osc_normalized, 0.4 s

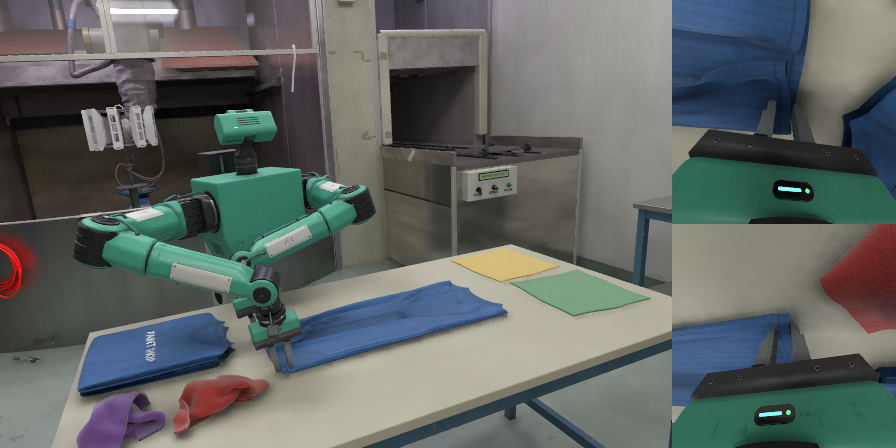R 575 -258 816, -2 13 -99, -33 -94 -12, 21. L 423 -211 817, 30 5 -95, -33 -93 -15, 24. Base. Camera 1415 -761 1383, -75 62 -23, 65 76 -7

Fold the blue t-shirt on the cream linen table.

[0.001, 0.001, 0.003, 0.002, -0.004, 0.002, 0.72, 0.004, -0.003, 0.003, 0.010, 0.002, 0.001, 0.67, 0.000, 0.000, 0.000]
